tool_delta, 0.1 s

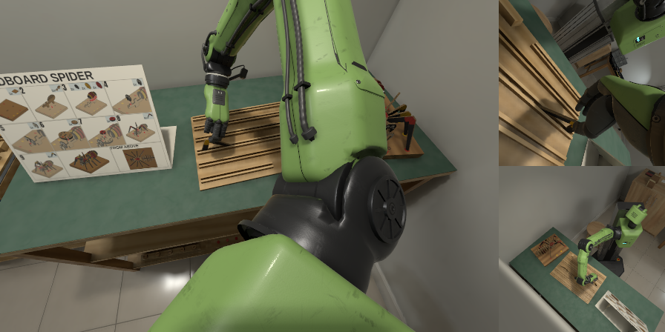R -111 452 400, -38 92 -13, 24 -4 -97, 20, tips 15 29 124, 24 64 126, 6 65 125, -10 40 66. Base. Head -52 58. Camera 541, 0 85 53, 100 0 0

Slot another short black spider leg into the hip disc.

R500499503501500500501t500500500i500500500m500500500r500500500 E500500
